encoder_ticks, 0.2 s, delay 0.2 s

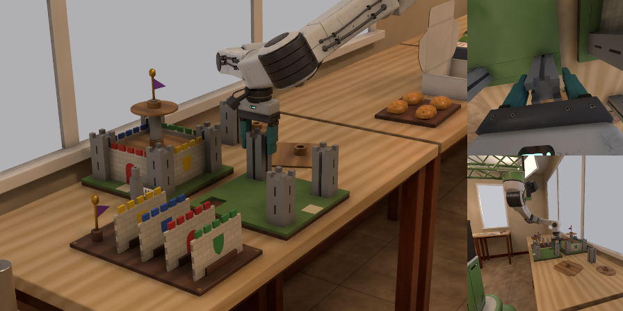R joints -77 69 110 111 -63 -80 51, 669 98 100, 0 0 -100, 100 -1 0, 66. Torso joints 560. Base. Camera -371 1609 771, 56 -75 -35, -81 -59 -2
1170,2837,3297,3307,1330,1138,2627,66,560,0,0,2048

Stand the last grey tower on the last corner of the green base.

1174,2880,3238,3357,1271,1087,2605,74,560,0,0,2048
